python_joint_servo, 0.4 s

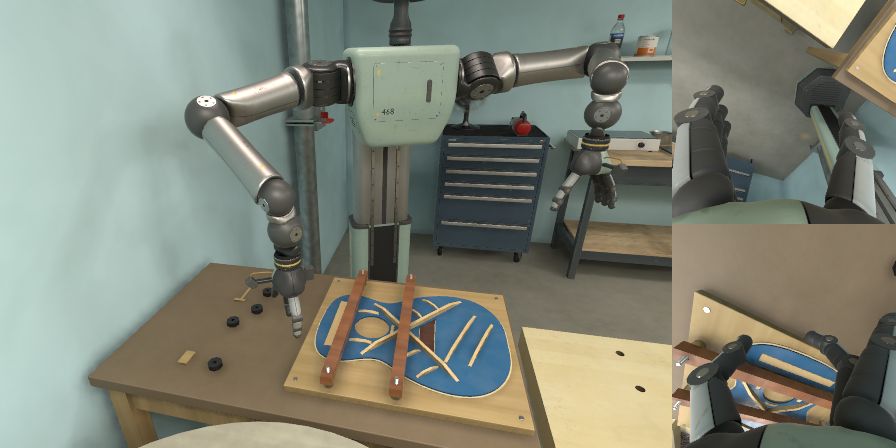R joints 78 61 -109 99 -62 -11 -63, 453 -378 87, 0 -1 -100, -99 -16 1, 62, tips 0 -47 145, 23 101 130, 0 33 147, -23 102 129. L joints 133 81 -137 126 -84 3 -137, 371 414 276, -1 1 -100, 0 -100 -1, 126, tips 0 76 145, 23 -74 147, 0 -74 147, -23 -74 147. Torso joints 929. Base. Camera 1226 -391 670, -90 15 -41, 17 98 -3
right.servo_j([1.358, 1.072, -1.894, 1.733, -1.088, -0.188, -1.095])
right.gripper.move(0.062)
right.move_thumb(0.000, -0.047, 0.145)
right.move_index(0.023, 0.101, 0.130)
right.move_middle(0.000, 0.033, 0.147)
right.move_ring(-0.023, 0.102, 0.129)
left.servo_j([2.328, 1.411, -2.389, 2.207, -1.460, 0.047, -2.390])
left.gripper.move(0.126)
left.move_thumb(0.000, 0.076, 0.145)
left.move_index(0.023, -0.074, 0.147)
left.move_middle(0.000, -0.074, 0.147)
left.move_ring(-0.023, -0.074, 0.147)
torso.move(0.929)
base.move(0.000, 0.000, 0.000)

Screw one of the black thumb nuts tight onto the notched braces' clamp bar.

right.servo_j([1.313, 1.136, -1.831, 1.583, -1.084, -0.122, -0.798])
right.gripper.move(0.044)
right.move_thumb(0.000, -0.032, 0.145)
right.move_index(0.023, 0.103, 0.129)
right.move_middle(0.000, 0.028, 0.147)
left.servo_j([2.328, 1.410, -2.389, 2.207, -1.459, 0.047, -2.390])
